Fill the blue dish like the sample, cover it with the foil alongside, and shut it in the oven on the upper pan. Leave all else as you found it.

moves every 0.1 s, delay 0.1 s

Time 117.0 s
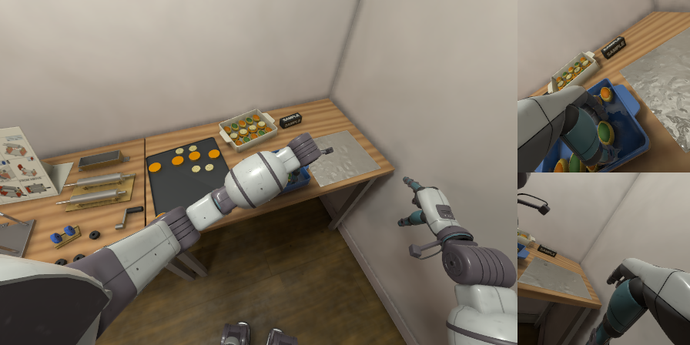C553 R621647332509583556514444581086t521486652i522630653m509554593e603641169 L532673376507599484538483409054t521480653i534406654m509405655e442641302 E509553

L502490494484501494500e495486518
L503494492485501494500e495487515
L504495490487500495500e495489513
L504497489492500497500e495492509
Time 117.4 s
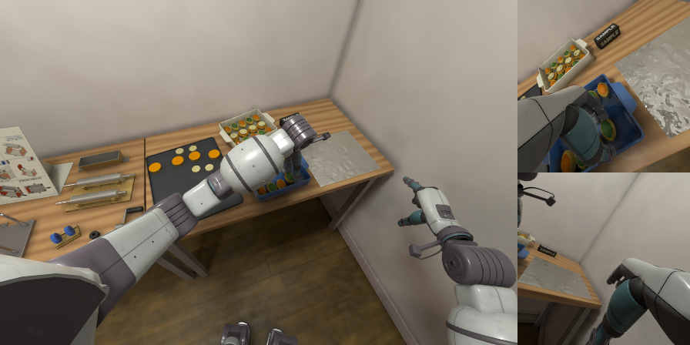C553 R622647332509583556514444581086t521486652i522630653m509554593e603641169 L534669373515592464535461415054t521480653i534405654m509405655e440635309 E509553

L504500490e496496505
L503500493m500499500e498498501
L501496496e499499501
L500486498e501497504
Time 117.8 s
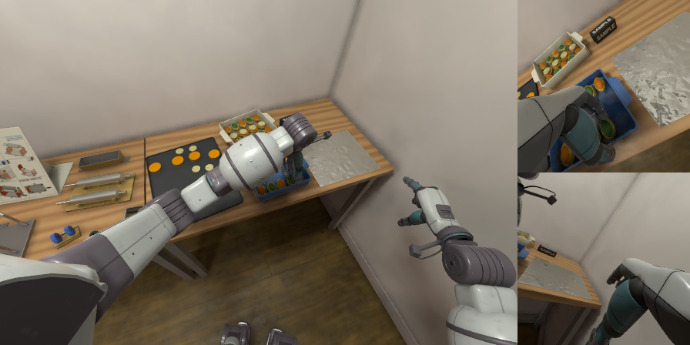C553 R622647332509583556514444581086t521486652i522630653m509554593e603641169 L535668369516590460534457416054t521480653i534405654m509405654e439633312 E509553

L495477498500501500500e497495505
L484473495501506499500e482494503
L470478490503512498500e464495499
L459489487504516498500e450497492
